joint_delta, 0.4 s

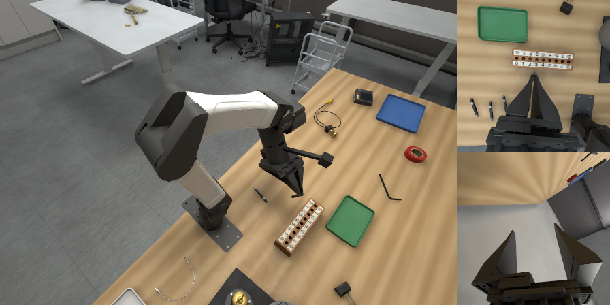R joints -15 -78 164 26 73 15, 272 -294 910, 93 5 -36, 8 93 35, 75. L joints 8 -19 132 63 62 94, 246 154 914, 1 -48 -88, -100 7 -5, 5. Camera -106 55 1441, 45 46 -76, 72 -70 0

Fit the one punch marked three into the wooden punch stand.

L487498600383336521495
